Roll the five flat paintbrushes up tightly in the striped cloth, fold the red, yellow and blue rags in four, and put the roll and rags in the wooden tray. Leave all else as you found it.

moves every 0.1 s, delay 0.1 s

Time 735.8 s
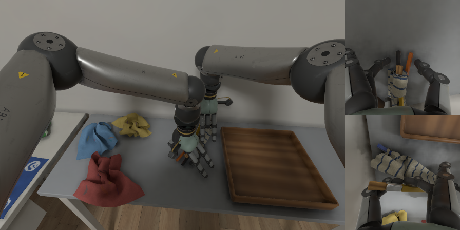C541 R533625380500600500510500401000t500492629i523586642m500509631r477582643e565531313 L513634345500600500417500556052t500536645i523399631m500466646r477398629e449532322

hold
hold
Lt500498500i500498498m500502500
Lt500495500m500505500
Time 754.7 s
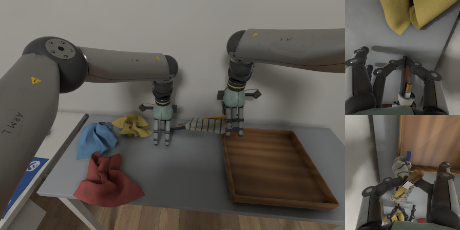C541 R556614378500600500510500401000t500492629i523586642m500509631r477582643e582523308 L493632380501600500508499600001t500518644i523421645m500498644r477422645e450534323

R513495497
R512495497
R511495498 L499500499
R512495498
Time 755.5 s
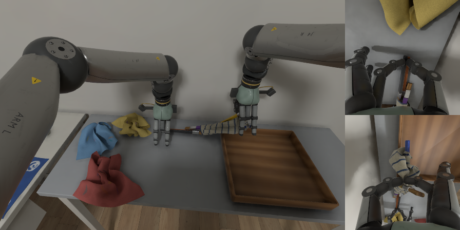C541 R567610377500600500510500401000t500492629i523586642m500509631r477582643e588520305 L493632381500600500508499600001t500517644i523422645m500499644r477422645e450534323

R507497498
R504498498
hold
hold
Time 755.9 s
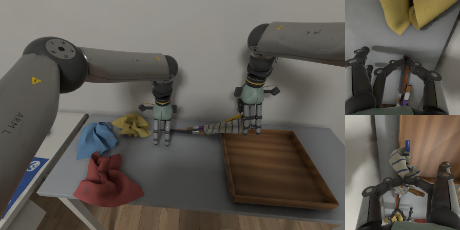C541 R570610376500600500510500401000t500492629i523586642m500509631r477582643e590520304 L493632381500600500508499600001t500518644i523422645m500499644r477422645e449534323

hold
hold
hold
R499498499
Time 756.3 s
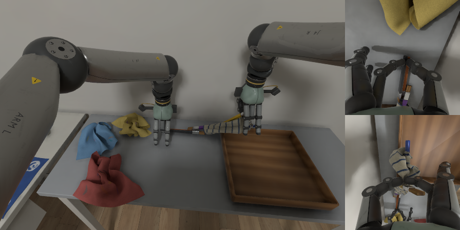C541 R570610376500600500510500401000t500492629i523586642m500509631r477582643e590520304 L493632381501600500508499600001t500518644i523422645m500499644r477422645e450534323

hold
R499499499
hold
hold
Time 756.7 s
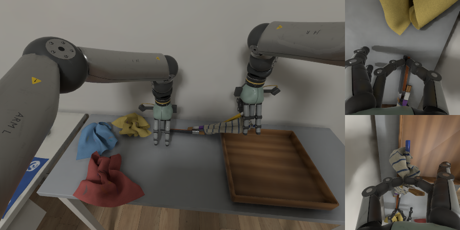C541 R569609377500600500510500401000t500492629i523586642m500509631r477582643e590520304 L493632381501600500508499600001t500518644i523422645m500499644r477422645e450534323

R499499499
hold
hold
hold
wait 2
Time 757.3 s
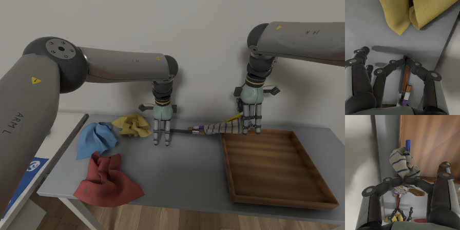C541 R569610377500600500510500401000t500492629i523586642m500509631r477582643e590520304 L493632381501600501508499600001t500518644i523422645m500499644r477422645e450534323

L499497498m500506497
L499494498t500498499i500494498m500499499r500494498
L499488499t500508501i500484492m500482503r500487493
L501484499t500518502i500481489m500469504r500482489
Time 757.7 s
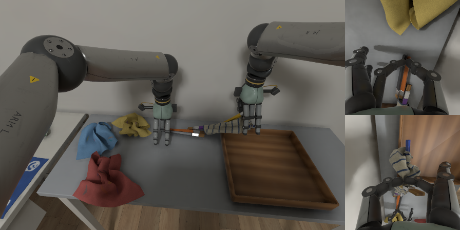C541 R569610377500600500510500401000t500492629i523586642m500509631r477582643e590520304 L493631380500600500508500600000t500516643i523418643m500499643r477419643e449533322

L509485497499500500500t500518502i500486490m500471503r500484489
L517489496498500500500r500489492
L521492495498500501500i500496497r500493495
L523495495498500501500i500496497r500495496
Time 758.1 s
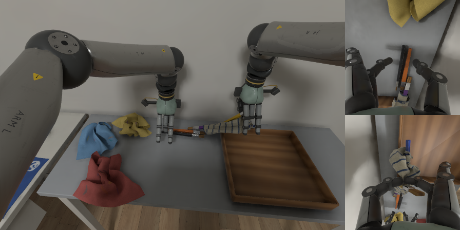C541 R569609377500600500510500401000t500492629i523586642m500509631r477582643e590520304 L498625380500600499508501600046t500533645i523404635m500469647r477401632e453531322

L523496495497500500500
L523497495i500496497
L523499495499500500500i500496496r500498498
L522501495
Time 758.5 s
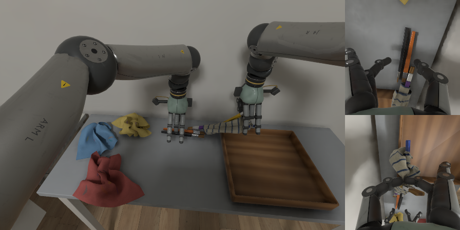C541 R569610377500600500510500401000t500492629i523586642m500509631r477582643e589520304 L508624378500600495508505600050t500534645i523400632m500467647r477399631e465533320

L523501495i500496496
L521502495i500497498
L515506496
L509511497i500497497
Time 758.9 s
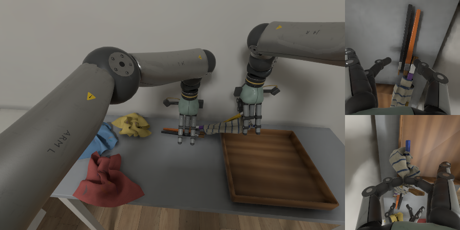C541 R569610377500600500510500401000t500492629i523586642m500509631r477582643e589520304 L518625377500600495508505600050t500535645i523399631m500467647r477399631e475536318

L503511498
L499507499i500499499
hold
L499500498
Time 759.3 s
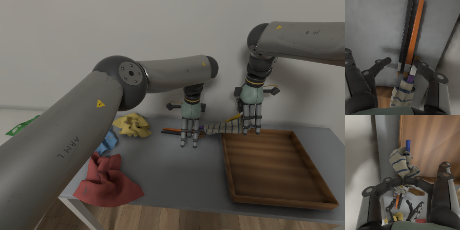C541 R569610377500600500510500401000t500492629i523586642m500509631r477582643e589520304 L520629377500600494508506600050t500535645i523398629m500467647r477399630e478540317

hold
hold
L498499498
hold
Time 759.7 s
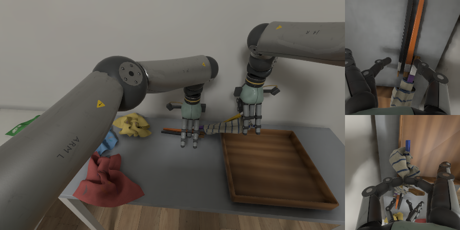C541 R569610377500600500510500401000t500492629i523586642m500509631r477582643e589520304 L520629377500600495508505600050t500535645i523397629m500467647r477399630e478540317

hold
L498500498
L499501498
L499501498
L498501498
